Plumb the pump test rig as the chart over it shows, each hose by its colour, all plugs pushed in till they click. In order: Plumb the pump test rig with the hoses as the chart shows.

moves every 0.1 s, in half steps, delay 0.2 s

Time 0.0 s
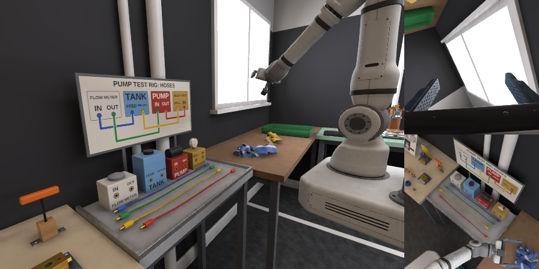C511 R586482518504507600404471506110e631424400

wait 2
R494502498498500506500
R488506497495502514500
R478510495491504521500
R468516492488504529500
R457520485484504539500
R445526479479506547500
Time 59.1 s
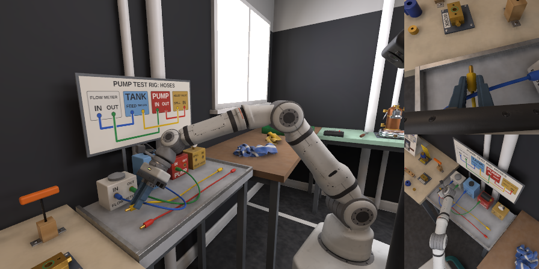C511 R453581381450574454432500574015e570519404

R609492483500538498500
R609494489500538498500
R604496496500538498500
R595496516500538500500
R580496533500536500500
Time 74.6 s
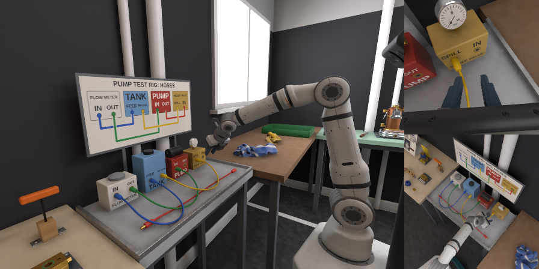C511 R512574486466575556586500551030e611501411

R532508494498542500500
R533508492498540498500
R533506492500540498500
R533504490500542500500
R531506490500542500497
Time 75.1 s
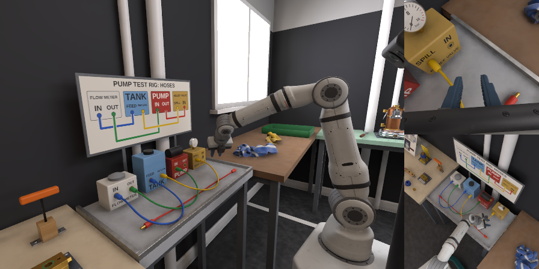C511 R521576484489576564598500517030e609501411

R533508490498542500500
R533508490498540500500
R533506490500540500500
R531506488500540500500
R531506488500542500500
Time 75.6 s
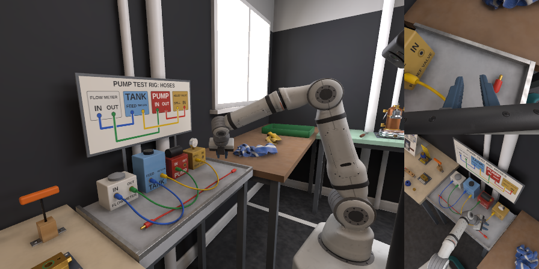C511 R529578481512576564598501481027e605502411

R533506488498542500500
R531506488498540500500
R529506488500538500500
R525504489500532500500
R519504491500524500500
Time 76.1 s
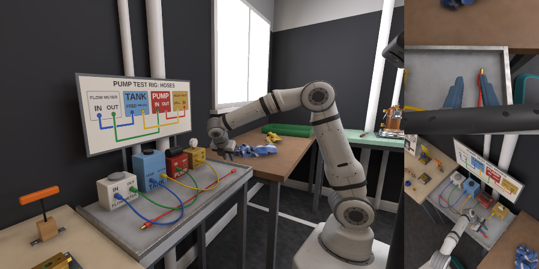C511 R537580478533577555585501448027e600504413

R512502495498514500500
R504500498
hold
hold
R506524506500498498500
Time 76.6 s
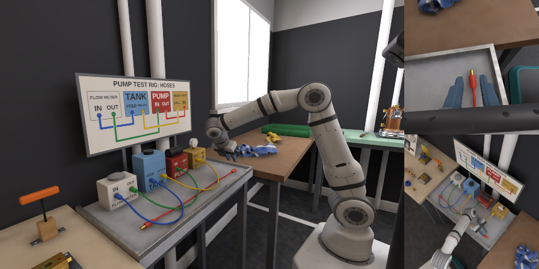C511 R540580477541577549576500435027e598505414

R511546513502496498500
R511560515502496498500
R507554510500496500500
R504550504
R502540502
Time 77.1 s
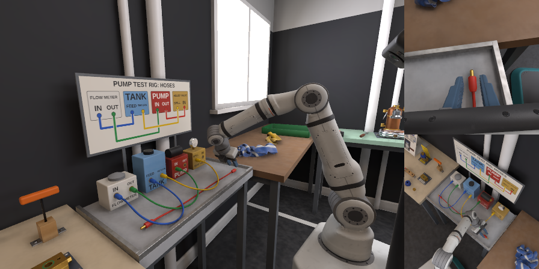C511 R542589479541576550578500437027e597505415

R500524500
R500508500
hold
R500498500500500500473
hold
hold
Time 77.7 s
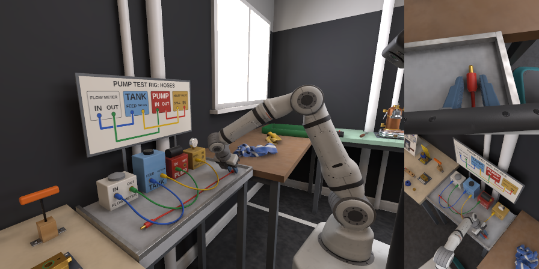C511 R542596479540577550578500438027e594507417

hold
hold
hold
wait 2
R494472494500492500500
R487444485500484500500
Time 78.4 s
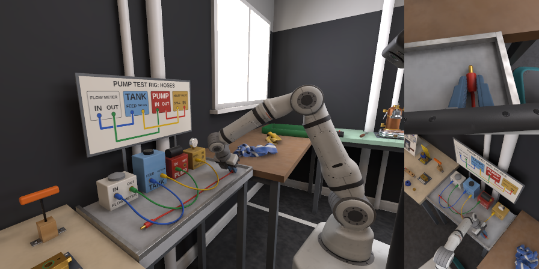C511 R542596480540576550578500438015e594507417

R482424473500474500500
R476428460500468500500
R475446444500464500500
R478470431500462500500
R479488425500462500500
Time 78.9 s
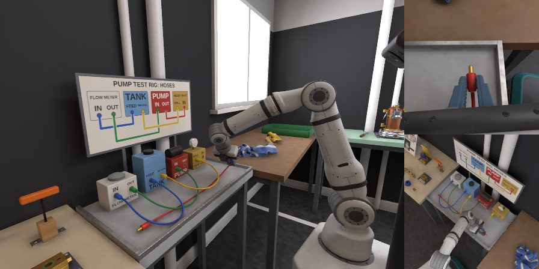C511 R538583475532576556587500451015e601503412

R479494421500462500500
R477496418498462500500
R479496421498462500500
R477496424498462500500
R474496432500462500500
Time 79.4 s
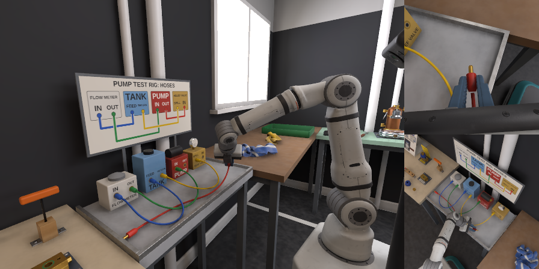C511 R533579455511576564599500483015e612500404

R469498450500462500500
R464498470498462500500
R458500495498462500500
R453500515500462500500
R448500537500462502500
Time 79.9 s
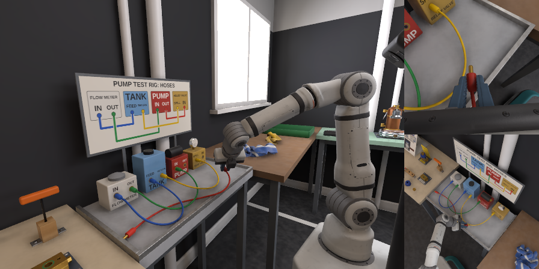C511 R525578440490576564599499517015e619499401

R443500551500460502500
R440502560500460500500
R440502560500462500500
R440502560500462500500
R442502561500462502500
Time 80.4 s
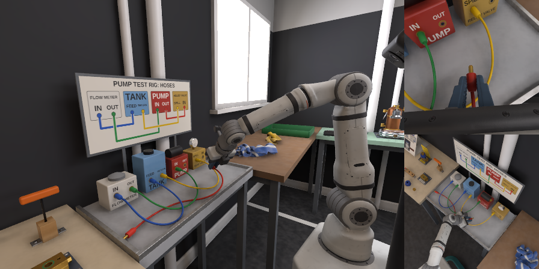C511 R513578448471576557589499546015e616499403

R442512557500462502500
R445522549500466500500
R454532537500472500500
R464534526500478502500
R481522513500488502500
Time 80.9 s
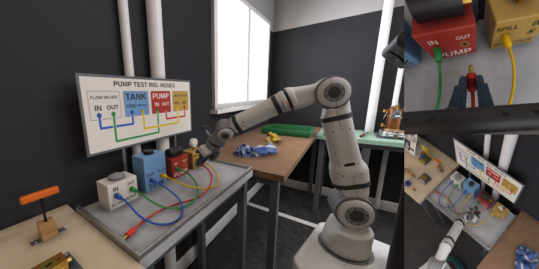C511 R497581464452577543566499575015e607501409

R494508506
hold
hold
R492498506
R481496511
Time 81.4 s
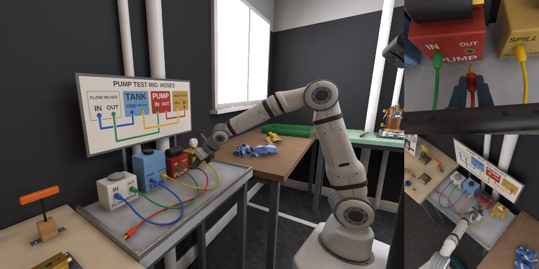C511 R492586468448576538559500581015e602503413

R477498517
R477500517
R479502515
R479506515
R479502515
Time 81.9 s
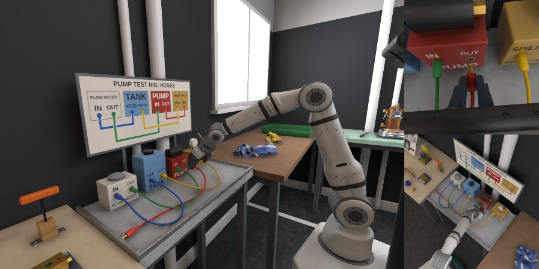C511 R488585470448577538559499581015e599505414

R481500515
R477500515
R475500517
R477498515502498502500
R483500509
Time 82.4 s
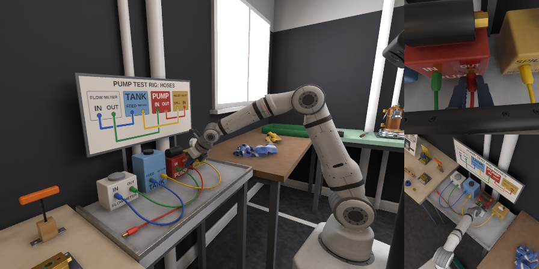C511 R484586473449577538559499581015e594507417

R494500502
R502500496
R504500494
hold
hold
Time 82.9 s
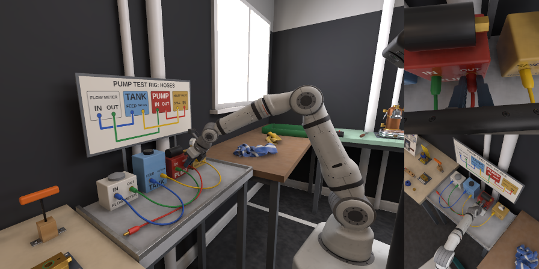C511 R483586474449577538559499581015e594507417

hold
R502498494498498500514
hold
hold
hold
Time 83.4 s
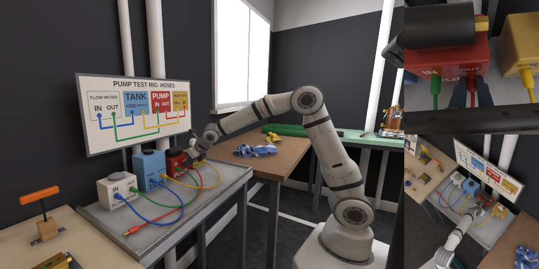C511 R483586474448576538559499581015e594507417

R502500500
hold
R504496498
R515472489
R528446474
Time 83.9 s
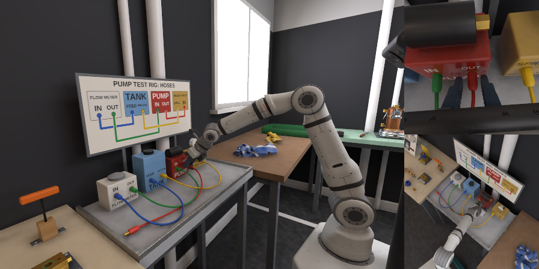C511 R484586474448576538558500581029e594506417

R525436451500492500500
R510448430500480500500
R487472417500470500500
R473492410500464500500
R463508410500462500500
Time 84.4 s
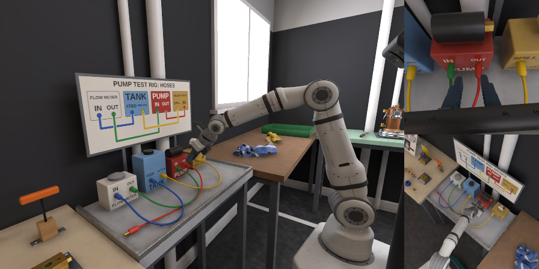C511 R488575465445576534553500585029e603503412

R463508410500462500500
R464508408500462502500
R464508408500462502500
R464508408498462502500
R464506408498462500500
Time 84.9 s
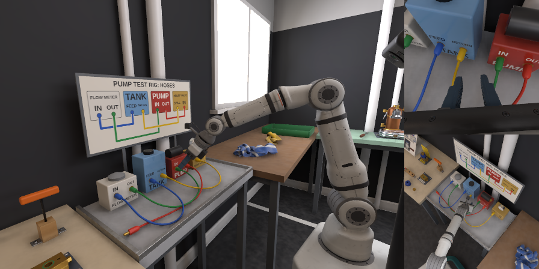C511 R480575441437576516523499597029e603502408

R464506408498460500500
R466506408500460502500
R466506408500462502500
R466506408498462502497
R466508408498462500500
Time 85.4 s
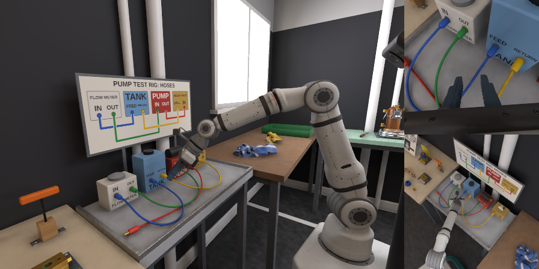C511 R470577418435576494490499599029e597504406

R467506410498462502500
R468506408498462502500
R469506410498462502500
R469506412498462500500
R471504416500464500500
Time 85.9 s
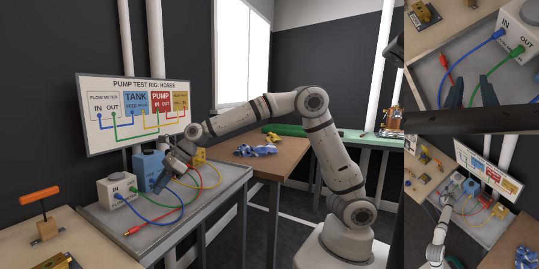C511 R462579394440575472458500591026e587508404

R476506428500470502500
R483504445498478502500
R492500471498486500500
R495500490
hold
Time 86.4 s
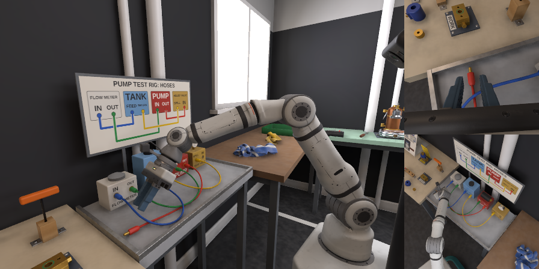C511 R456580375450575456434500575026e576515401

hold
R492522496500500502500
R487546491500498502500
R485560491
R488556493500498500500
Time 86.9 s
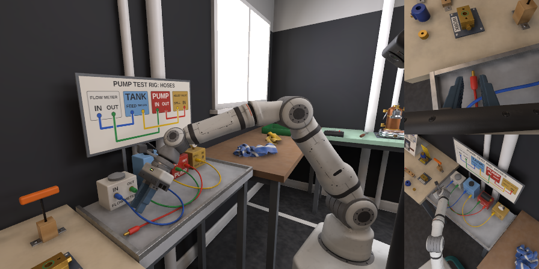C511 R454581373451574455432500573026e574516400

R494548496
R498542498
R500522500
hold
hold
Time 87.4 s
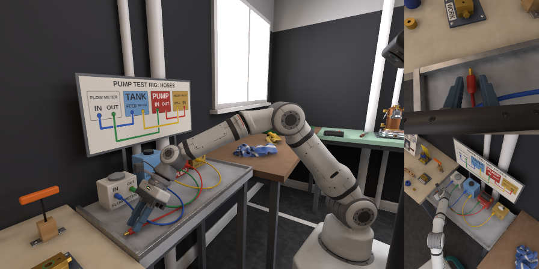C511 R452595372452574454431500572026e569520400

R500500500500500502474
R500500500
R500500500500500500500
hold
hold
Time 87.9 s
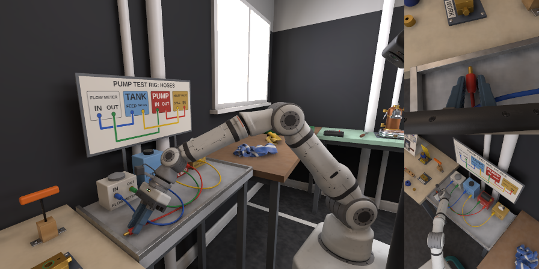C511 R452596372451574454431499572016e568520400

hold
R506472506500506500500
R515442513500514500500
R535420518500522500500
R555424517500526500500
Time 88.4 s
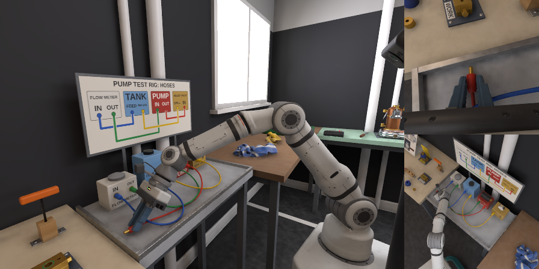C511 R452593372450574455433500574015e569519400

R579444513500526500500
R600468506500526500500
R610486503500524498500
R612492507500524498500
R605494518500524498500
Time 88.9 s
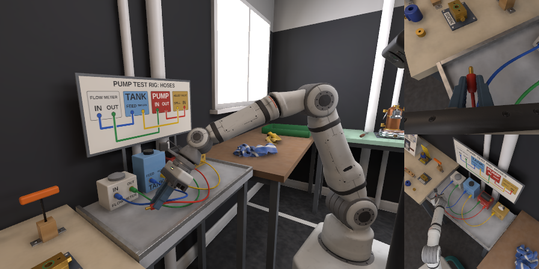C511 R471579375441573467451500587015e591506399

R594496534500526498500
R571496544500522498500
R547500549502516500500
R525500544502512500500
R516500539500510500500
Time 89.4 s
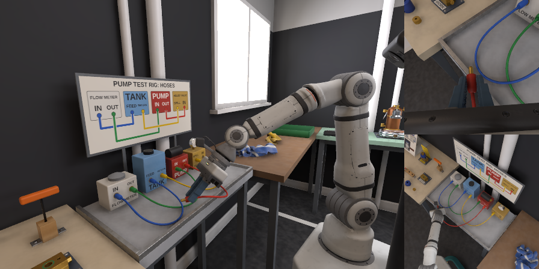C511 R494577383436574479470500595015e617499399

R513498549500510498500
R514496567500514498500
R517488587500518500500
R516484601500522500500
R513480611500524500500
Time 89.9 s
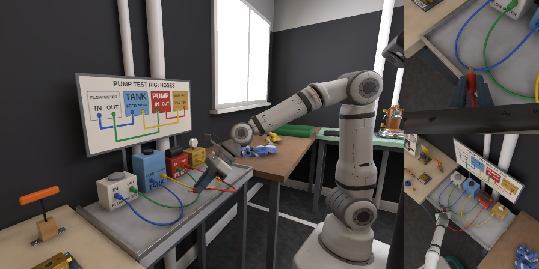C511 R498577396434574486480500598015e623498401

R511478613502524500500
R509474615502524500500
R507474615502524500500
R507474615500524500500
R509476615500524500500
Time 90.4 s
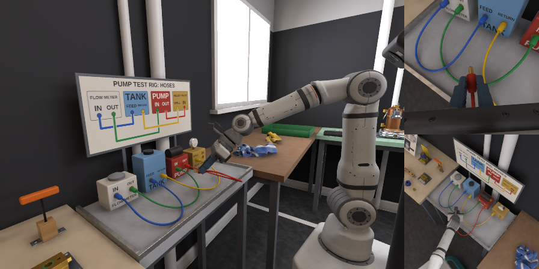C511 R501571425432574500500500600015e627498401

R513480615502524500500
R517488615502526498500
R523500614500526498500
R527512612500526500500
R536524608502524500500
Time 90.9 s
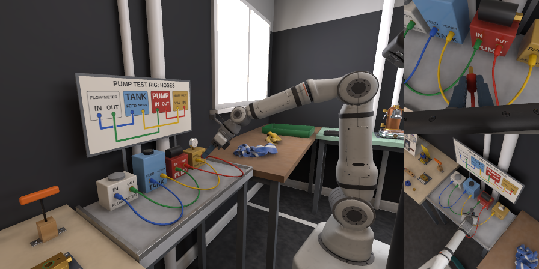C511 R505566454434574514521500598015e624498404

R540532605502524500500
R544538603500524500500
R542542599500524500500
R532548594502526500500
R519552585502526500500
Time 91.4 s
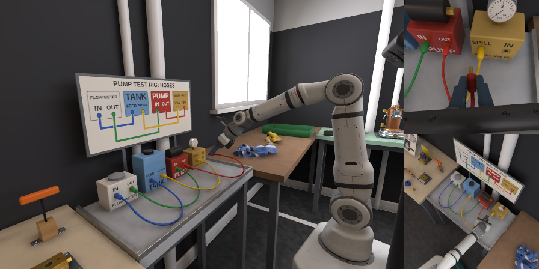C511 R514574481438574527541501591015e620499409

R498550564500524500500
R484542539500520500500
R483526515
hold
hold
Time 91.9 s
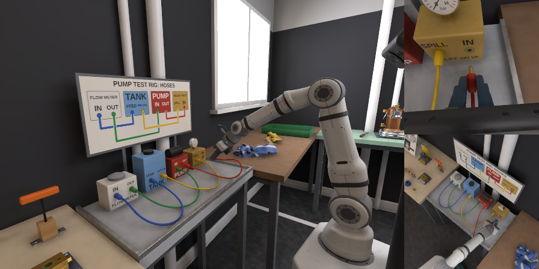C511 R516585498445574539558501581015e612501418

hold
R490494507
R477490515
R471494520
R473500518
